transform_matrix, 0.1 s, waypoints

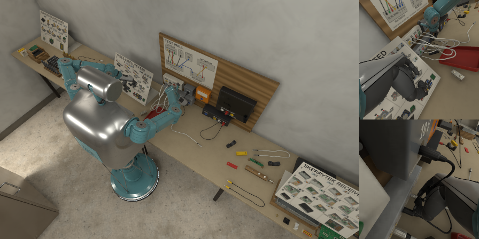R 611 -160 48, 40 22 -89, -5 -96 -26, 0, tips 15 36 106, 18 56 109, 7 46 63. L 412 204 184, -13 -22 -97, -85 53 0, 10, tips 17 -29 106, 17 -66 108, 7 -44 74. Base. Camera -274 -704 1418, 45 29 -84, 55 -83 1
right matrix: 0.916 -0.048 0.398 0.611 -0.147 -0.964 0.223 -0.160 0.372 -0.263 -0.890 0.048; gripper: 0.000; thumb: 0.015 0.036 0.106; index: 0.018 0.056 0.109; middle: 0.007 0.046 0.063
left matrix: -0.514 -0.847 -0.134 0.412 -0.819 0.531 -0.218 0.204 0.256 -0.002 -0.967 0.184; gripper: 0.010; thumb: 0.017 -0.029 0.106; index: 0.017 -0.066 0.108; middle: 0.007 -0.044 0.074
base: 0.000 0.000 0.000

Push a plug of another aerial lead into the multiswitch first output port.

right matrix: 0.914 -0.042 0.404 0.620 -0.144 -0.963 0.226 -0.158 0.380 -0.264 -0.886 0.051; thumb: 0.020 0.055 0.093; index: 0.024 0.036 0.095; middle: 0.007 0.045 0.062
left matrix: -0.506 -0.851 -0.140 0.413 -0.820 0.526 -0.226 0.204 0.266 0.001 -0.964 0.183; gripper: 0.012; index: 0.017 -0.065 0.108
